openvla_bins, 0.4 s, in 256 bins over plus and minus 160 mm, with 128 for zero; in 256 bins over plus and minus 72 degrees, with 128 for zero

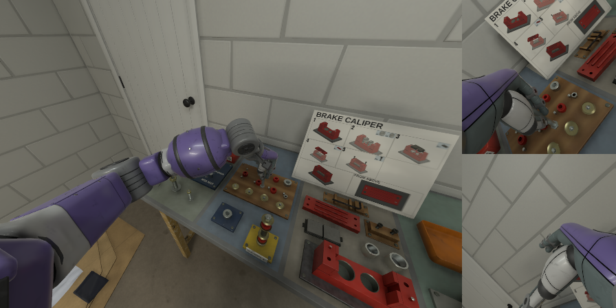R 345 -93 202, -75 -34 57, 63 -64 45, 96, tips 15 -12 123, 21 106 124, 4 106 125, -13 107 122. L 115 74 537, 1 78 63, -75 42 -51, 0, tips 15 -38 124, 24 -53 125, 6 -54 125, -10 -43 55. Base. Camera 523, 0 -78 -63

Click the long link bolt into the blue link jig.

128 128 128 128 128 128 255 128 128 128 128 128 128 128 128 128 128 128 128 60 150 104 128 128 128 0 128 128 128 128 128 128 128 128 128 128 128 128 128 128 128
